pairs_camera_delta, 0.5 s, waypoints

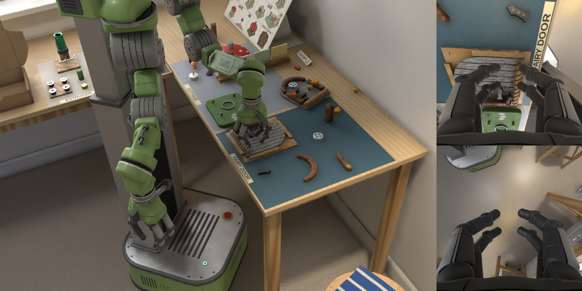R -166 232 1296, 7 74 67, 81 34 -47, 29, tips 18 -22 146, 18 23 147, -18 23 146, -18 -23 146. L 114 -23 1648, 7 74 67, -91 32 -26, 31, tips 18 24 147, 18 -23 147, -18 -23 146, -18 23 146. Base. Camera 1915, -7 -74 -67

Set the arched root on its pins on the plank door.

R: position x=+1 y=+1 z=+0 rotation rx=+0.1 ry=+0.0 rz=+0.1 grip=+1 thumb thumb_x=+0 thumb_y=+0 thumb_z=+0 index index_x=+0 index_y=+0 index_z=+0 middle middle_x=+0 middle_y=-1 middle_z=+0 ring ring_x=+0 ring_y=+0 ring_z=+0 | L: position x=+178 y=+46 z=-42 rotation rx=-0.3 ry=-8.3 rz=-7.6 grip=+1 thumb thumb_x=+0 thumb_y=-1 thumb_z=+0 index index_x=+0 index_y=+0 index_z=+0 middle middle_x=+0 middle_y=+0 middle_z=+0 ring ring_x=+0 ring_y=+0 ring_z=+0 | base forward=+0 left=+0 turn_left=+0.0
